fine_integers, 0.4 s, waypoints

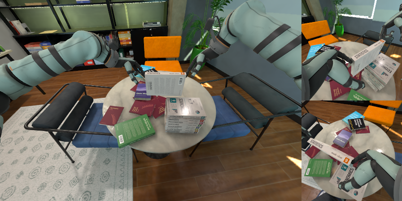R 591 -92 1057, -52 48 -71, 84 13 -53, 41, tips 13 3 104, 13 75 106, 5 37 63. L 576 108 1042, -27 -61 -74, -96 25 15, 40, tips 12 -3 105, 13 -76 105, 5 -37 62. Base. Head 7 31. Camera 201 10 1284, 71 11 -70, 12 -99 -3
59065,-9165,105679,-16860,-16482,530,4075,1258,267,10424,1263,7538,10564,534,3666,6283,57631,10761,104248,15578,-18962,4168,4044,1234,-325,10479,1258,-7563,10530,545,-3694,6192,0,0,0,1265,5460

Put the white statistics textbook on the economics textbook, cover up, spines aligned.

59056,-17228,105179,-16686,-16533,421,3999,1264,265,10424,1893,7296,10590,535,3667,6293,57248,1645,103748,15126,-19115,4243,4250,1233,-331,10480,1871,-8063,10519,546,-3695,6203,-13,18,2,1249,5466
